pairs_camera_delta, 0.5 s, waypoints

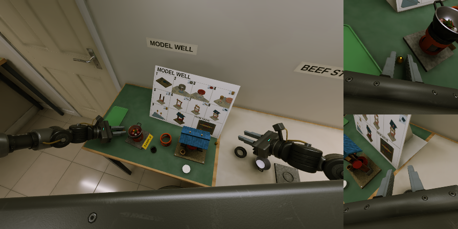R 327 96 622, -47 -20 86, 81 -48 33, 31. L -275 89 773, 74 1 67, 45 74 -50, 22. Base. Camera 709, 0 -56 -83

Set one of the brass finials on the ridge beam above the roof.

R: position x=+0 y=+0 z=+0 | L: position x=-1 y=-9 z=-13 grip=-22 | base forward=+0 left=+0 turn_left=+0.0
